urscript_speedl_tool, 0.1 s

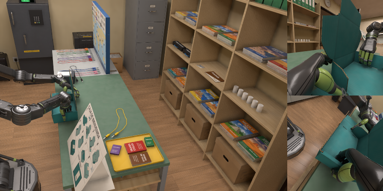R -465 1025 1299, 8 98 -19, -34 21 92, 21, tips 16 44 122, 21 79 125, 4 81 124, -12 78 121, -27 83 109. L -498 1012 1558, 18 59 -79, -89 44 13, 96, tips 21 13 123, 21 -99 126, 4 -106 125, -12 -107 121, -28 -103 103. Base. Camera 1899, 4 52 85, 100 -7 0

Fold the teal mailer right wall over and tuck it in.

speedl(in_tool([-0.003, -0.008, 0.004, 0.00, 0.00, 0.00]), a=5) # right
rq_move(242) # right
set_thumb([0.001, 0.011, -0.010]) # right
set_index([0.005, -0.026, -0.010]) # right
set_middle([-0.001, -0.022, -0.005]) # right
set_ring([0.000, 0.000, 0.000]) # right
set_little([0.000, 0.000, 0.000]) # right
speedl(in_tool([0.000, 0.000, 0.000, 0.00, 0.00, 0.00]), a=5) # left
rq_move(0) # left
set_thumb([0.000, 0.000, 0.000]) # left
set_index([0.000, 0.000, 0.000]) # left
set_middle([0.000, 0.000, 0.000]) # left
set_ring([0.000, 0.000, 0.000]) # left
set_little([0.000, 0.000, 0.000]) # left
set_base([0.000, 0.000, 0.00])
